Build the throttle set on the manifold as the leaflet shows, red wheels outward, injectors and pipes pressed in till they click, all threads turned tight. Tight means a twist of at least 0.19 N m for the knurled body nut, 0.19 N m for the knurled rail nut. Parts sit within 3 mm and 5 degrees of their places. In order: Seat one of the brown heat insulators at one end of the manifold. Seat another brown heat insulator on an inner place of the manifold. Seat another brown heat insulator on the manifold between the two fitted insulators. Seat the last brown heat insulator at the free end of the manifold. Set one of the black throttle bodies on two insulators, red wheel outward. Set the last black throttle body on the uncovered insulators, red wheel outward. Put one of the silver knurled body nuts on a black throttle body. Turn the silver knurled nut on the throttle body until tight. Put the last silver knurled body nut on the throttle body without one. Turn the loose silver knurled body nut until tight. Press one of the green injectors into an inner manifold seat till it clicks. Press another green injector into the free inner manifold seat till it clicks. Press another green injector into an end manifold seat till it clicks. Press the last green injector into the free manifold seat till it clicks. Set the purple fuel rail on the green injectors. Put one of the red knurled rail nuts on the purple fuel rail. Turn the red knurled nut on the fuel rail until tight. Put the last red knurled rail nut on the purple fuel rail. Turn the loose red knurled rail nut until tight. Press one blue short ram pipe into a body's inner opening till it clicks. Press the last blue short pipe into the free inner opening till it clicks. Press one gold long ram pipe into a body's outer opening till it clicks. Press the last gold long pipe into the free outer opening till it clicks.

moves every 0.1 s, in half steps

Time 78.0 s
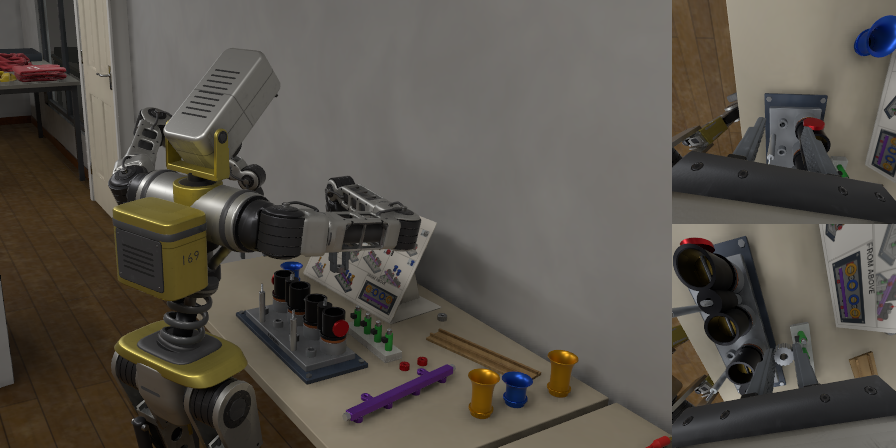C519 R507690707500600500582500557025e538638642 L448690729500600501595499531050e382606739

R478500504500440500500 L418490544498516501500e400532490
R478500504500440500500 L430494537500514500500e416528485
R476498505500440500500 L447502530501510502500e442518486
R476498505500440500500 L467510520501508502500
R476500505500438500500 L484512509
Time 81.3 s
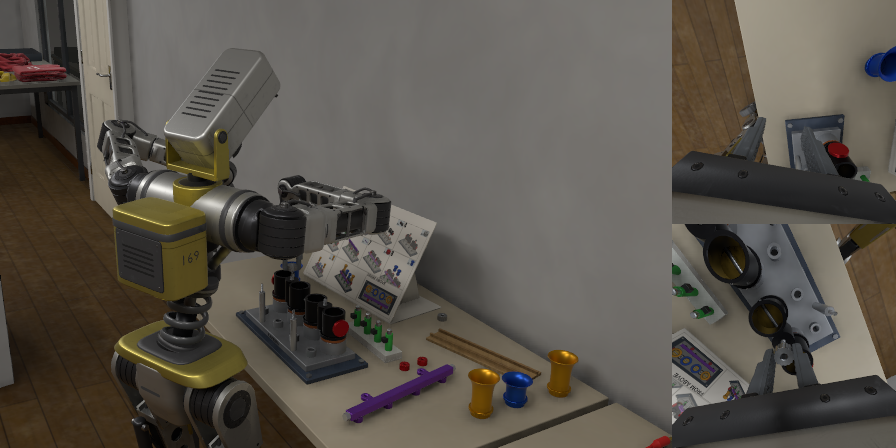C519 R477692714499600501402499480025e524635658 L430690739500600500598500518050e362613735

R500514497
R500518497499500498500
R500516500
R500514500
R500514500
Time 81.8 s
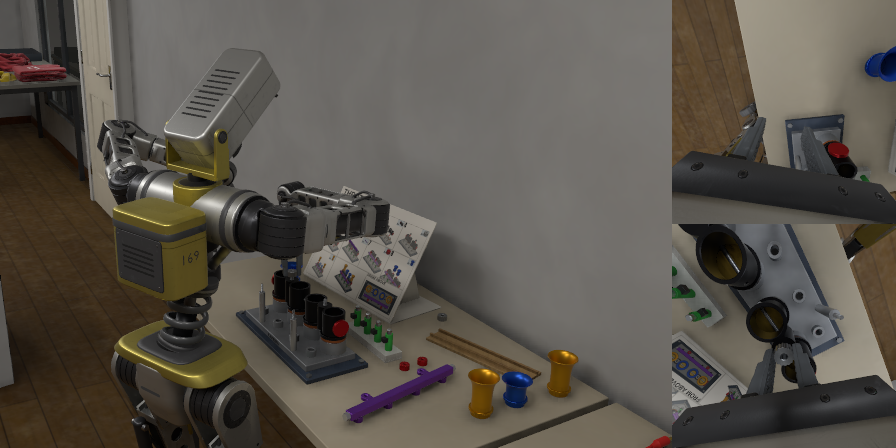C519 R477697713500600500402500480025e523637658 L430690739500600500598500518050e362613735

R500510500
R500506500
hold
hold
R500502500500520500500
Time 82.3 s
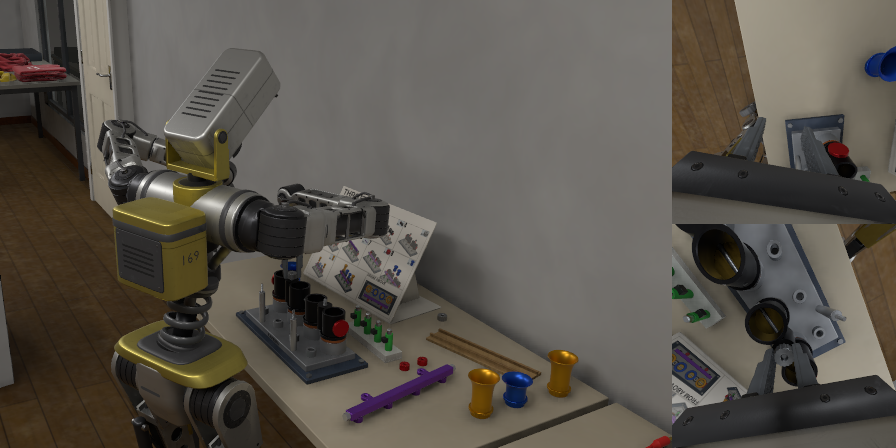C519 R477698713500600500402500481024e523637658 L430690739500600500598500518050e362613735

R500502500500546500500
R500502500502578499500
R501502502502602499500
R501502502502612499500
R501502502502614499500
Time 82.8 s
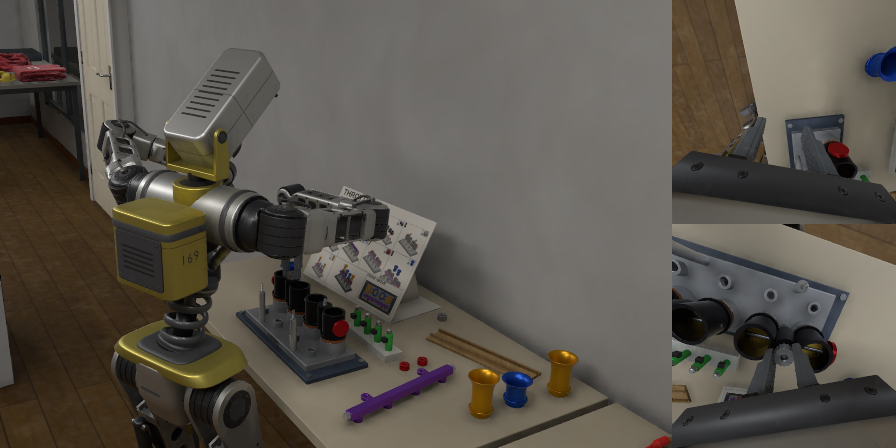C519 R477698713500600500420500560024e523639658 L430690738500600500598500518050e362613735

R501502502502614499500
R501502502502614499500
R500502500502614499500
R502502499500614497500
R502502499499614498500e496518498
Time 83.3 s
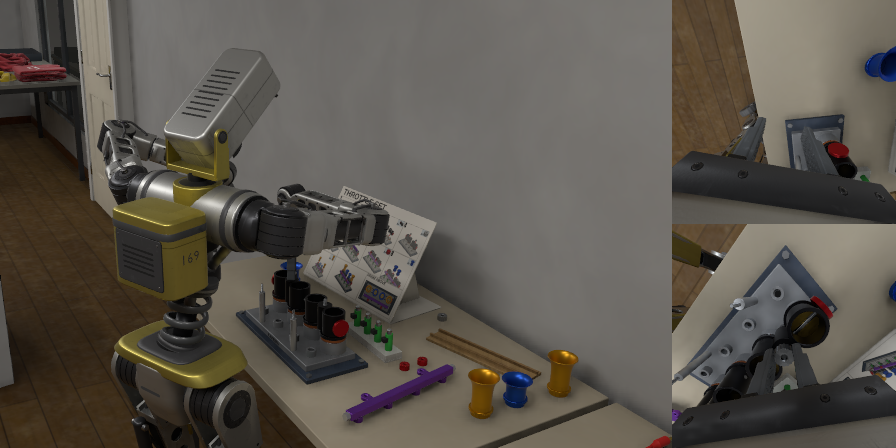C519 R476698713500600500513500599024e523642658 L430690739500600500598500518050e362613735

R502502499499614498500
R502502499499614498500
R502502499499614498500
R502502499499614498500
R500502497499614498500
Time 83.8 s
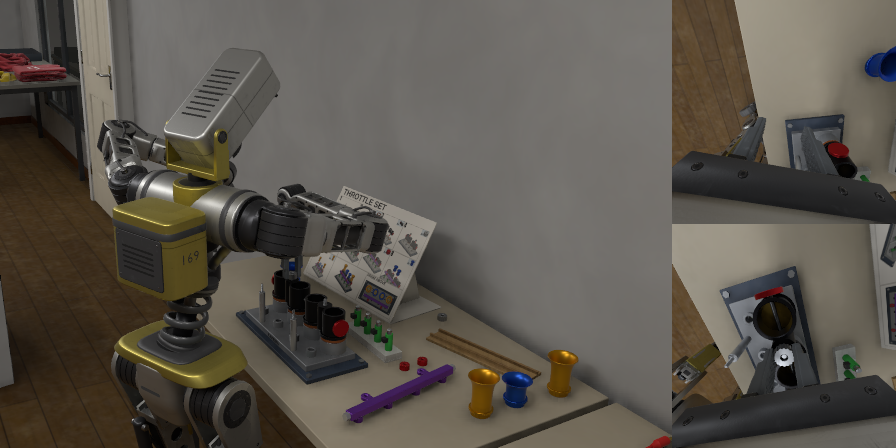C519 R477698713500600500593500537024e522646657 L430690739500600500598500518050e362613735

R500502497499616498500e493520498
R500502497500614500500
R500502497500614500500
R499502498499614498500
R499502498500614500500
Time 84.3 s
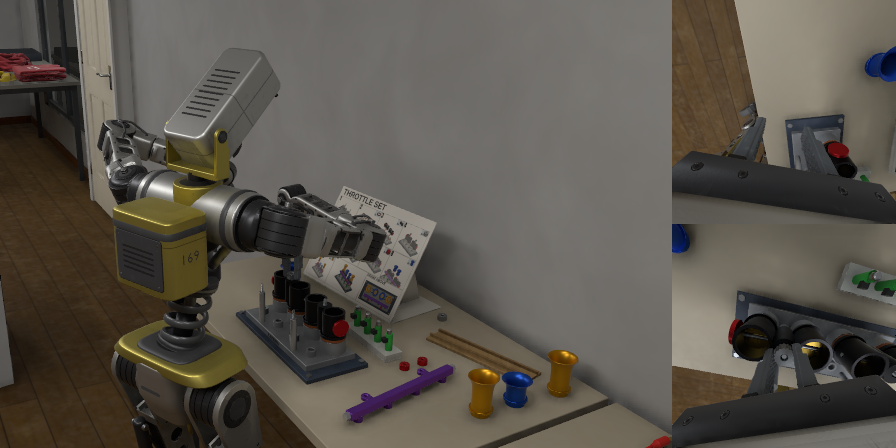C519 R477698713500600500577500436024e520651656 L430690739500600500598500518050e362613735

R499502498500614500500e488528497
R499502498500614500500
R499502498500614500500e497506500
R497502500500614500500
R497502500500606500500
